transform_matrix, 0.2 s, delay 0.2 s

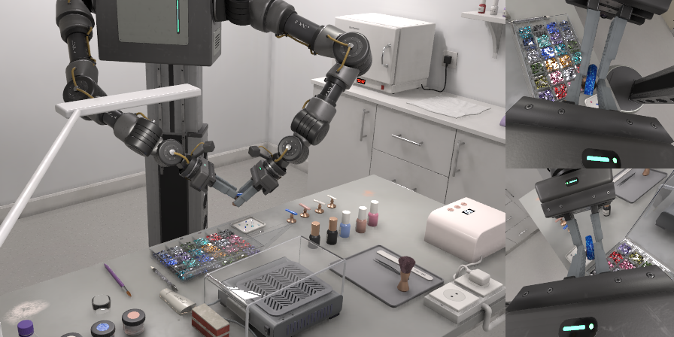R 394 286 142, -19 81 -56, 97 22 -1, 17. L 389 303 117, 17 -70 -70, -97 -23 0, 28. Camera 1917 519 846, -92 -11 -38, -13 99 3
right matrix: -0.120 0.975 -0.189 0.394 0.545 0.223 0.808 0.286 0.830 -0.006 -0.558 0.142; gripper: 0.017
left matrix: 0.160 -0.973 0.167 0.389 -0.677 -0.231 -0.699 0.303 0.718 -0.001 -0.696 0.117; gripper: 0.028

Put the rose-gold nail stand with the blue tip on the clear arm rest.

right matrix: -0.122 0.975 -0.188 0.395 0.546 0.224 0.808 0.282 0.829 -0.004 -0.559 0.146; gripper: 0.028
left matrix: 0.160 -0.973 0.167 0.390 -0.676 -0.231 -0.700 0.303 0.719 0.000 -0.695 0.118; gripper: 0.022
